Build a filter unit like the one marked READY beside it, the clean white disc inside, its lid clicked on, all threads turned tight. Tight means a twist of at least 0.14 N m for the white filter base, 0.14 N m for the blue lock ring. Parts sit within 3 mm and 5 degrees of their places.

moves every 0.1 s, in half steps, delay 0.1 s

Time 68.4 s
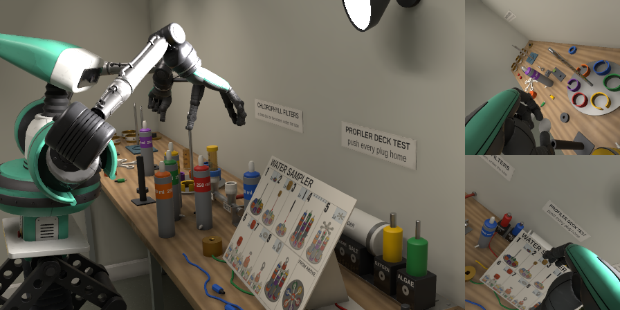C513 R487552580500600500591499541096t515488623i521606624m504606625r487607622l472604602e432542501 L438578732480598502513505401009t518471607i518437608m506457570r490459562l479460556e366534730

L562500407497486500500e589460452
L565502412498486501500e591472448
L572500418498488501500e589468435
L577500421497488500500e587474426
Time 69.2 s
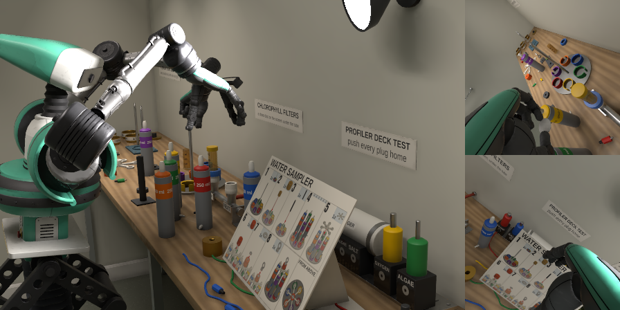C513 R487552580500600500591499541096t515488623i521606624m504606625r487607622l472604602e432542501 L469579698479598497531504405009t518471607i518437608m506457570r490459562l479460556e404523704

L584540453499488498500e580546426
L579554459499490498500e574558428
L566568468502492499500e563570443
L551582476502494499500e551578461
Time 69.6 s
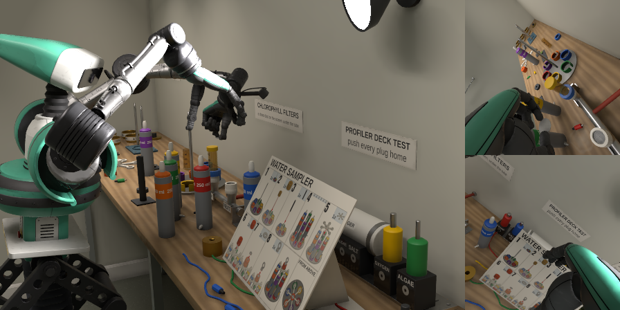C513 R487552580500600500591499541096t515488623i521606624m504606625r487607622l472604602e432542501 L486588688479598495539503408009t518471607i518437608m506457570r490459562l479460556e422532688

L531590488500496497500e536570489
Re499500498 L515594497e523568511
L504574502500498500500e513556515
L500550503e506542515
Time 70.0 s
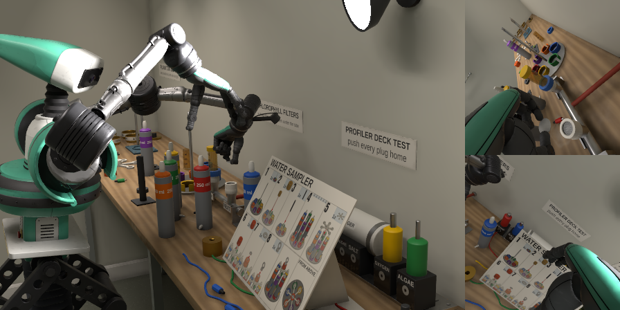C513 R487552580500600500591499541096t515488623i521606624m504606625r487607622l472604602e432542501 L492607685480598495541504409009t518471607i518437608m506457570r490459562l479460556e430548685

L500526503
L500510500
hold
hold
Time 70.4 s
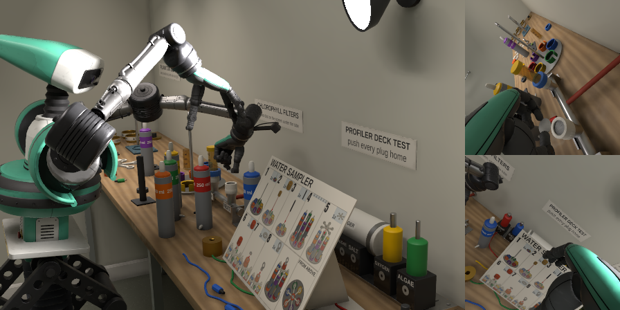C513 R487552580500600500591499541096t515488623i521606624m504606625r487607622l472604602e431542501 L493612685480598495542504409009t518471607i518437608m506457570r490459562l479460556e431554686

L498506501502500496500
L498514501501500492500
L498524504504500488500
L496530505505500487500
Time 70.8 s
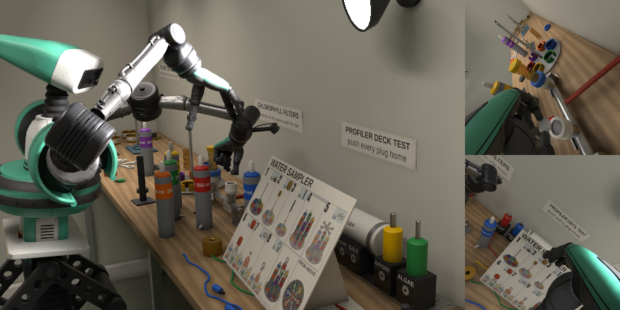C513 R487552580500600500591499541096t515488623i521606624m504606625r487607622l472604602e431542501 L492614685484599496542503409009t518471607i518437608m506457570r490459562l479460556e431554688

L495528503504500488500
L498522501503500490500
L500516500
L498512501
